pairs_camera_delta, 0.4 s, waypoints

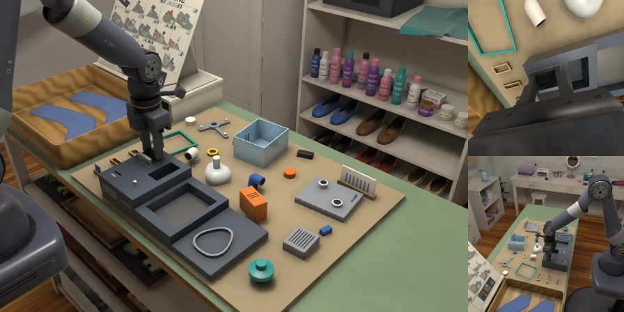R -198 -14 1133, 2 83 56, 71 39 -59, 39. Base. Camera 716, -2 -83 -56

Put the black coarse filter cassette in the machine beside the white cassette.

position x=+0 y=+2 z=+1 rotation rx=+0.1 ry=+0.2 rz=-0.4 grip=+15 | base forward=+0 left=+0 turn_left=+0.0
